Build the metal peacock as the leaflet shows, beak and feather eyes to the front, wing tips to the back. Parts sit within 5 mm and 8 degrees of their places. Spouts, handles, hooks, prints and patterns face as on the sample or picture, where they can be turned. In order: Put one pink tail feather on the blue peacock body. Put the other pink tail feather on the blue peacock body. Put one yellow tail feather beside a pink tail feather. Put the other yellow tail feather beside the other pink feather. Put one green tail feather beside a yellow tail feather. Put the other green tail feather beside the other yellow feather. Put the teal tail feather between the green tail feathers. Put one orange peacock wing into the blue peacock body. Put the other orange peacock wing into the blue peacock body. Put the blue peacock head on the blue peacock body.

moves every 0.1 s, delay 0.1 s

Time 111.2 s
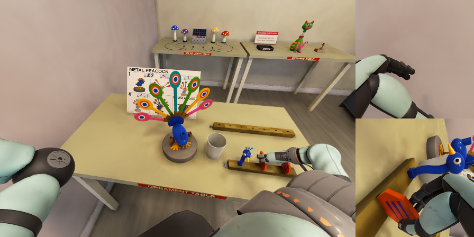C543 R598641337506591542401500514021t512523605i518556606m503556605e600603248 L349516270431519569567483572081t513510603i518411604m503411605e429563285 E472543

hold
R500498499
hold
Rt500503500i500495500m500497500
Rt500506500i500493500m500495500
Ri500493500m500495500
Rt500505500i500493500m500495500
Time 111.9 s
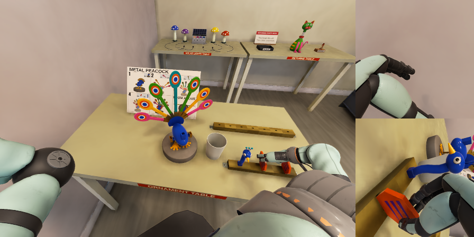C543 R599641337506591542401500515015t513525605i518552606m503553605e600603248 L349516270431519569567483572081t513510603i518411604m503411605e429563285 E472543

Rt500505500i500493500m500495500
Rt500505500i500493499m500494500
Rt500500499i500497499m500494500
Rt500503499i500496499m500498500
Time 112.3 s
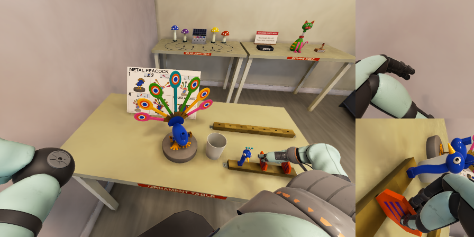C543 R599641337506591542401500515005t512529605i518546607m503547606e600603248 L349516270431519569567483572081t513510603i518411604m503411605e429563285 E472543

Rt501510497i499493498m501499499
Rt501515496i499490497m501499498
R499497499t502517494i499488495m501497497
R499490499m500496498
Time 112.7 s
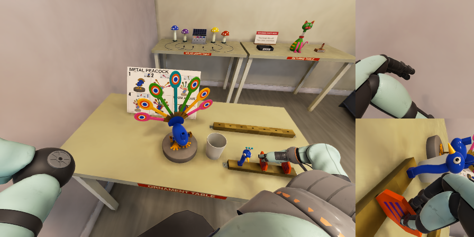C543 R599641337506591542401500515004t513529605i518545606m504546606e600603248 L349516270431519569567483572081t513510603i518411604m503411605e429563285 E472543

R499482499
R498476500500499500500t501515495
R495471503
R487465509500498500500
